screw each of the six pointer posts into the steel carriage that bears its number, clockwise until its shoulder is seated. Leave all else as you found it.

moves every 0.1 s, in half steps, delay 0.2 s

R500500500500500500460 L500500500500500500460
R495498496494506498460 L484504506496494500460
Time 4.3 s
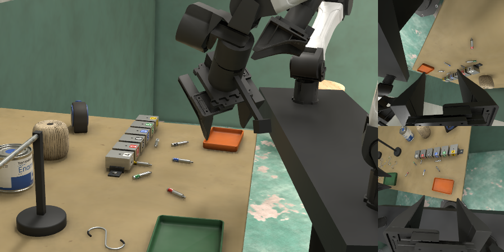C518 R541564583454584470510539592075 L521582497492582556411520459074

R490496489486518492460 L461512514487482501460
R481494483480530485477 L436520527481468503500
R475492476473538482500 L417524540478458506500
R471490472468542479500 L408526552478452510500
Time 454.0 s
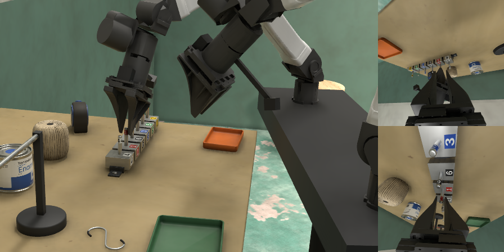C518 R471597534481590460594506468018 L507578509446579529449498414023

R497506501499508497482
R503510499498546495500
R502514496494590493500
R500516500494618493500
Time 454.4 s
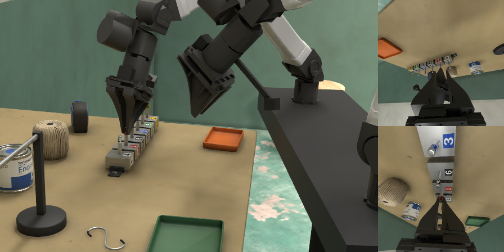C518 R472597533479590461591503458007 L507578509446579529449498414023

R500514500495624491500
R500508500493622491500
R499504497491606492511
R500506500495528496500
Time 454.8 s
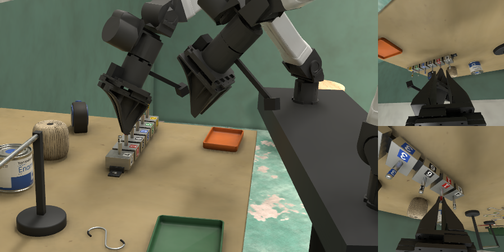C518 R471597533459590484530497405007 L507578509446579529449498414023

R499508502500444500500
R500506500507392505500
R500494500507378509500
R496482498506376511500
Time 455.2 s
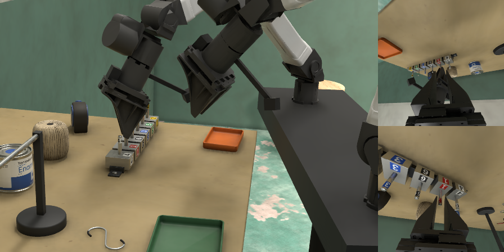C518 R472600534466591476555498416018 L507578509446579529449498414023

R496482498503392512483
R495488496499470506500
R499500493496556498500
R499502497492608494500
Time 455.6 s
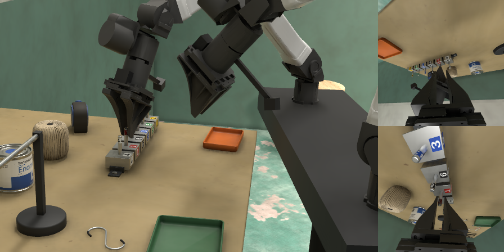C518 R472598533476590464586502449007 L507578509446579529449498414023

R499502497492622494500
R497498497492624494500
R496492498492610494511
R496494500494532498500
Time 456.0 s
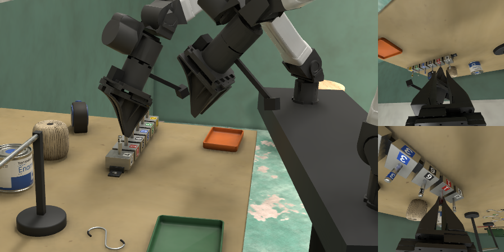C518 R472599534459590488522496402009 L507578509446579529449498414023

R495500502501444503500
R496500500506390507500
R497490501507376509500
R496482498505376513500
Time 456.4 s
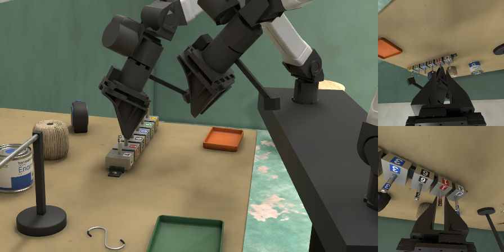C518 R472600534466591475556498417018 L507578509446579529449498414023

R496480498503394512482
R496484494499474506500
R500492489494556499500
R496494494493606497500
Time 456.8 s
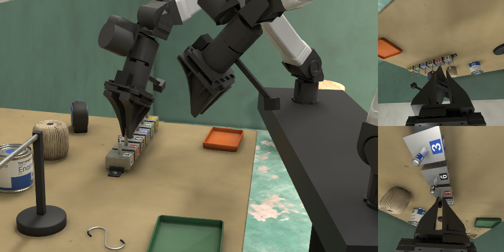C518 R472599534478590463589502454007 L507578509446579529449498414023

R496492494491622496500
R494488493491622496500
R492486494490606498511
R490488498493530501500
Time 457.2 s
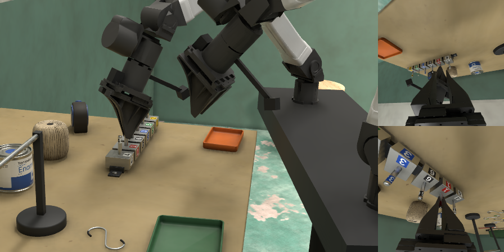C518 R472600534460591488521497402008 L507578509446579529449498414023

R491492500498444504500
R494494499505390509500
R496488498506378511500
R496482498506378511500
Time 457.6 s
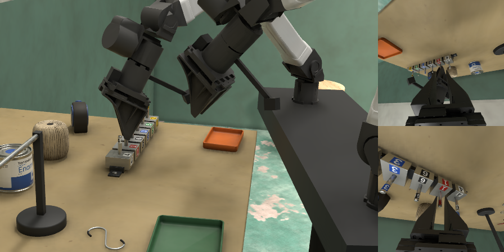C518 R471600534464590478547497412018 L507578509446579529449498414023

R496480498506392511482
R495488496499472506500
R501506494494558498500
R499510497492610492500
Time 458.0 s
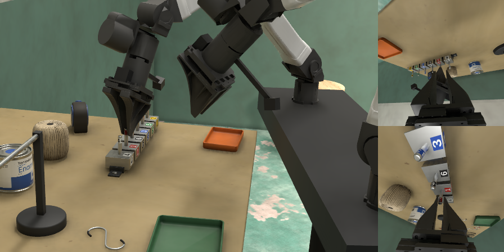C518 R472597533476590464586502448007 L507578509446579529449498414023

R499508497492620492500
R499504497492624492500
R497500497490606493511
R496502500494530498500
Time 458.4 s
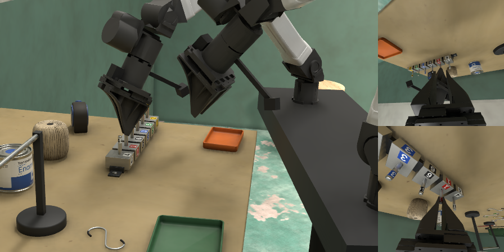C518 R472598534460590484531497405007 L507578509446579530449498414023

R497504501499444502500
R498502499506392507500
R497490501507378509500
R494480498507374514500
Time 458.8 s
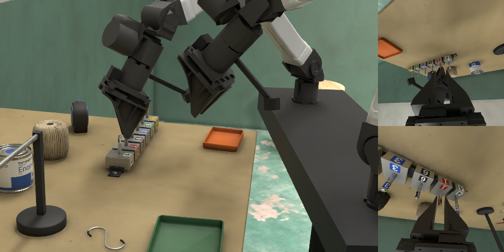C518 R472600534464591478546497411018 L507578509446579529449498414023

R494480498505394513482
R494488493499472506500
R500498489493558497500
R496500494492608494500
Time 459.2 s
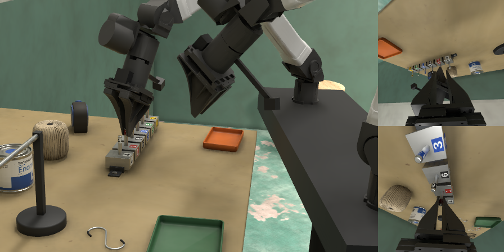C518 R472598534478590463589503454008 L507578509446579530449498414023

R496500494492622494500
R495496496491622496500
R493492495488610497511
R492494499492532499500
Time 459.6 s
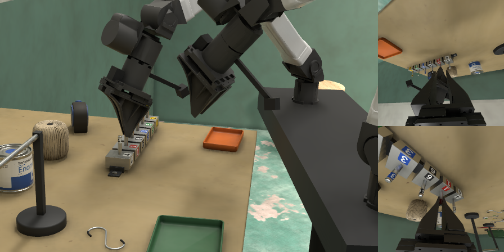C518 R472599534461591484532497405007 L507578509446579530449498414023

R492498499499444502500
R494500499506392507500
R498494499509378510500
R500490500508374512500
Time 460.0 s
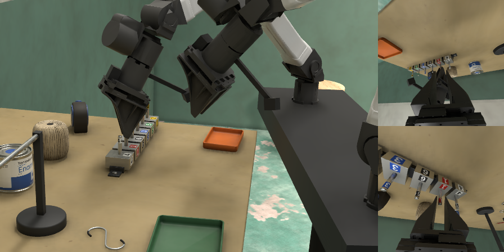C518 R471599533463590478546497411018 L507578509446579529449498414023

R499488502506386511500
R494486499502426510500
hold
R496502498500494500500
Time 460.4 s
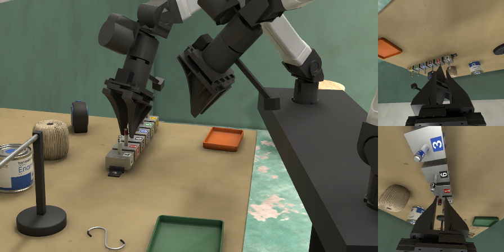C518 R471597534480590461594505465018 L507578509446579530449498414023

hold
hold
R503512499498530495482
R506516496497564492500
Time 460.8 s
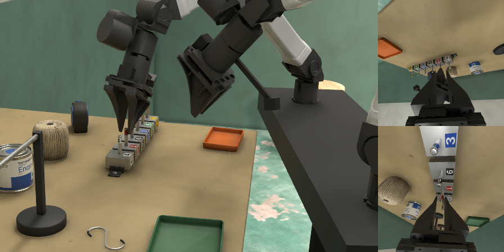C518 R471597533481590460594506467018 L507578509446579530449498414023

R502516501497584492500
R503516499496588494500
R503512499496590494500
R503508499496584494500
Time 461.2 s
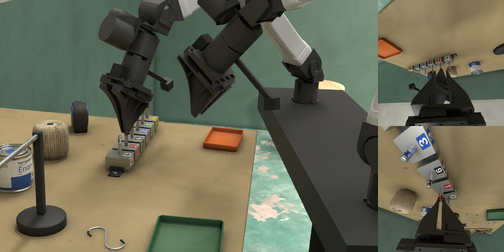C518 R471597533467589469568499426007 L507578509446579530449498414023

R503506497496558494500
hold
hold
hold
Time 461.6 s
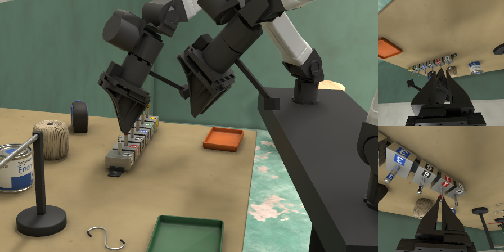C518 R471597533459589482535497406007 L507578509446579530449498414023

R504506495497506497515
hold
hold
R504506495
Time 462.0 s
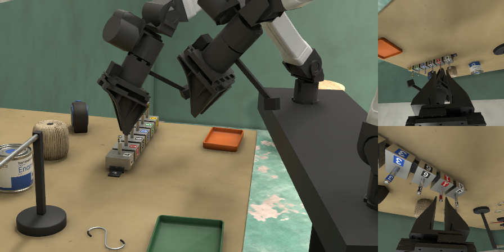C518 R471597533459589482533496406022 L507578509446579530449498414023

R502486496498498499500
R495450496498496506500
R497424503495494511500
R499414522493498512500
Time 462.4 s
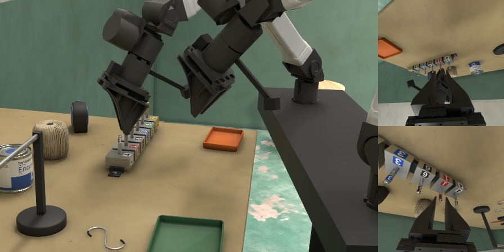C518 R470593533458589481534496406022 L507578509446579530449498414023

R511420535493498512500
R518434549495500511500
R528448562496500509500
R535458570498500506500
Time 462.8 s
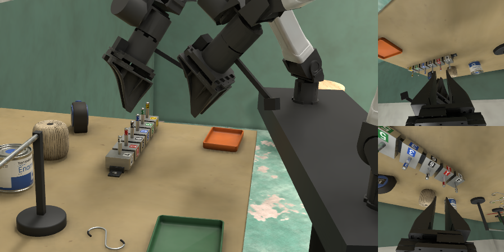C518 R473581540453585478535496407022 L507578509446579530449498414023

R548464580498500506500
R560472587499500506500
R570482589499500506500
R577492590499500506500
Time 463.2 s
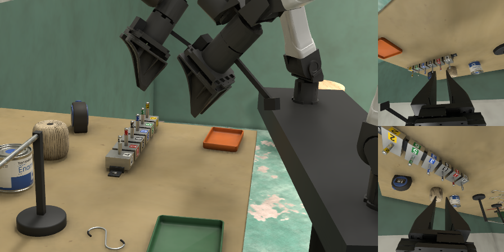C518 R481576554450584478535496406022 L507578509446579530449498414023

R581502585499498506540 L497494501501498503540
R585510580499498506540 L497494501501498503540
R577516568500500504540 L497494501501498503540
R565518556500500504523 L497494501502498501523
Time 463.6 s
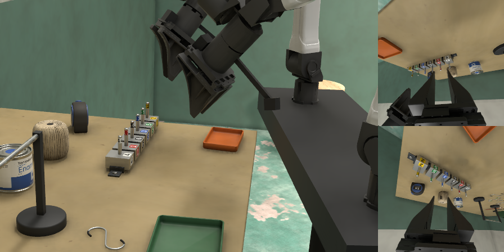C518 R496576570446581477536498407052 L507578509446579529449497414051

R548516540
R534514528
R521508516
R511504509
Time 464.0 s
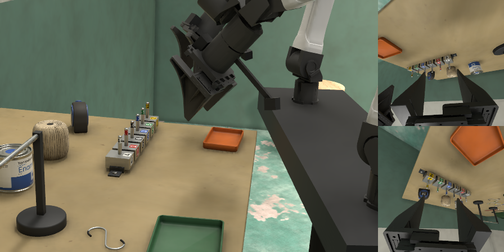C518 R506579579445580478535499407075 L507578509446579529450498414074

hold
hold
hold
hold
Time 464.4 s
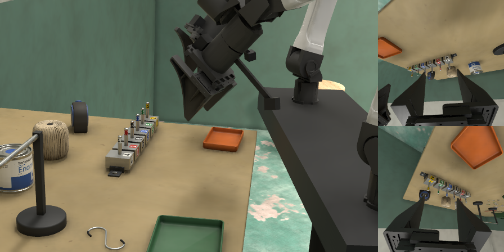C518 R507579580445580478535499406075 L507578509446579529450498414074

hold
hold
hold
hold
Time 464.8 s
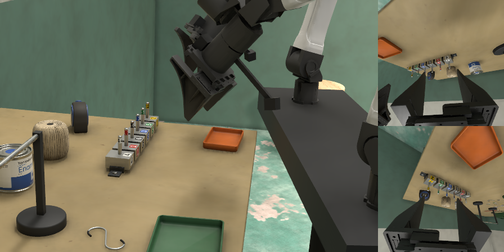C518 R507579580445580478535499406075 L507578509446579529450498414074

hold
hold
hold
hold
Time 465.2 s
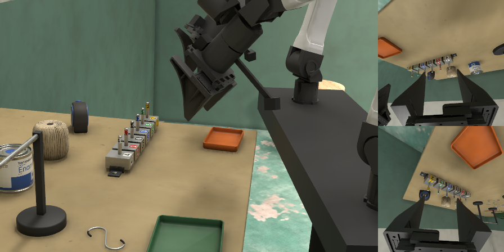C518 R507579580445580478535499406075 L507578509446579529450498414074

done
